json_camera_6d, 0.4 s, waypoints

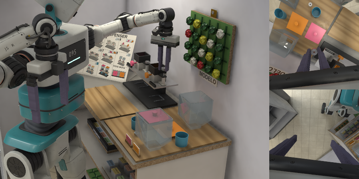R -254 60 1160, -2 91 40, 43 -36 83, 128. L 140 -105 1840, -2 92 40, -87 -21 44, 24. Base. Camera 908, 2 -92 -40
{"right": {"position": [-0.254, 0.060, 1.160], "rotation": [-0.902, -0.189, 0.387, 0.430, -0.357, 0.829], "gripper": 0.128}, "left": {"position": [0.140, -0.105, 1.840], "rotation": [-0.485, 0.340, -0.805, -0.874, -0.208, 0.439], "gripper": 0.024}, "base": [0.000, 0.000, 0.000]}

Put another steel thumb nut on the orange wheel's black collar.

{"right": {"position": [-0.254, 0.060, 1.160], "rotation": [-0.902, -0.189, 0.387, 0.430, -0.356, 0.829], "gripper": 0.128}, "left": {"position": [0.130, -0.103, 1.857], "rotation": [-0.430, 0.356, -0.830, -0.903, -0.193, 0.385], "gripper": 0.000}, "base": [0.000, 0.000, 0.000]}
